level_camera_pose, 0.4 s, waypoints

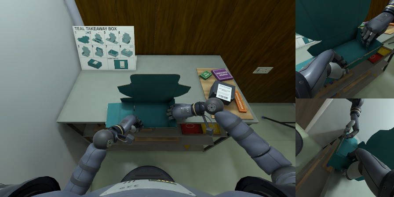R 142 600 302, -16 95 26, -99 -16 -4, 12, tips 13 37 123, 20 64 125, 4 64 125, -13 64 121, -27 64 109. L -39 601 247, 48 88 5, -20 17 -97, 0, tips 15 -40 124, 22 -52 125, 4 -52 125, -12 -49 121, -27 -49 109. Base. Head 0 54. Camera 1438, 0 81 59, 100 0 0
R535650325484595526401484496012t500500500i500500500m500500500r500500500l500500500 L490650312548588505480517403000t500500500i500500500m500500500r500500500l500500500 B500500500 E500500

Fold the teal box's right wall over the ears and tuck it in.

R535650331483598503402483495000t503530486i500482493m501489495r501493497l500498500 L491648316548587486484493402000t502461477i498521489m500505498r501504498l501501499
